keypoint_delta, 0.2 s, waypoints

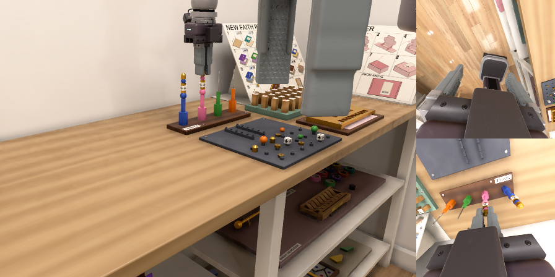R -10 158 1011, 0 100 0, -75 0 -66, 12. L 66 49 273, 0 100 0, -15 0 99, 94. Base. Camera 303, 1 33 94, 100 -3 0

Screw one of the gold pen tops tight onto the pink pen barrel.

R499500500498501497504501504 L500500500500500500500500500 B500500500
